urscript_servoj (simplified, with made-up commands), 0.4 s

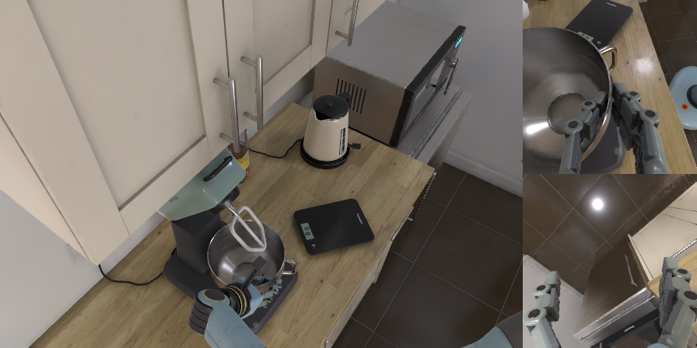R joints 29 0 86 0 -115 0, 515 -241 229, 0 0 -100, 0 100 0, 104. L joints -6 54 61 114 -68 73, 383 520 150, 45 -62 -64, -85 -52 -9, 6. Torso joints 663. Camera -71 633 1093, 63 -13 -76, -21 -98 -1
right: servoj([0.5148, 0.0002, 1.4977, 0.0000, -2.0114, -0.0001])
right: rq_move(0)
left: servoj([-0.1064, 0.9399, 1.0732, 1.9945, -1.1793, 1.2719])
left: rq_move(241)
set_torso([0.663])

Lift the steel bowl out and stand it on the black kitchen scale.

right: servoj([0.5137, 0.0010, 1.4998, 0.0010, -2.0119, 0.0000])
left: servoj([-0.1074, 0.9403, 1.0744, 1.9973, -1.1789, 1.2696])
left: rq_move(255)
